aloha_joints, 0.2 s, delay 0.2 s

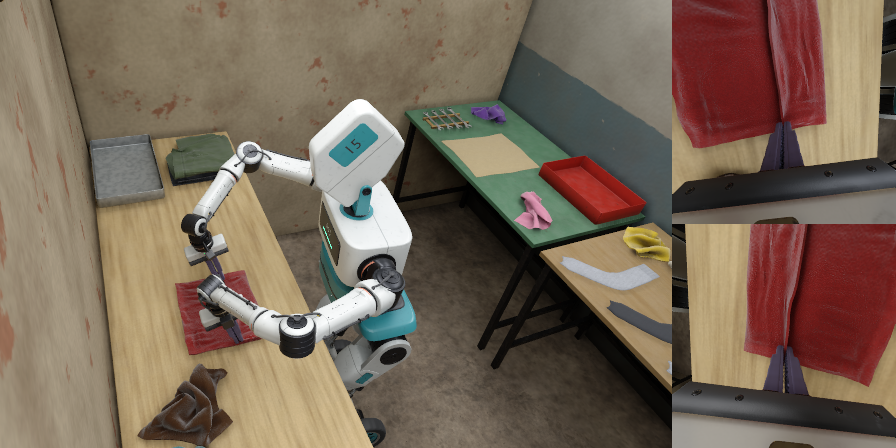R joints 105 21 -119 78 -60 82 -49, 469 -136 827, -26 -3 -97, 96 11 -26, 4. L joints 97 28 -106 86 111 -85 -29, 443 126 827, -26 -3 -96, -96 -11 26, 3. Torso joints 279. Base. Camera 550 1067 2134, -28 -70 -66, -96 27 11
[1.700, 0.489, -1.844, 1.503, 1.942, -1.490, -0.506, 0.02, 1.824, 0.371, -2.069, 1.363, -1.053, 1.432, -0.855, 0.03, 0.279, 0.000, 0.000, 0.000]

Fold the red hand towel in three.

[1.699, 0.485, -1.844, 1.491, 1.937, -1.491, -0.509, 0.11, 1.820, 0.364, -2.066, 1.344, -1.054, 1.437, -0.865, 0.12, 0.279, 0.000, 0.000, 0.000]
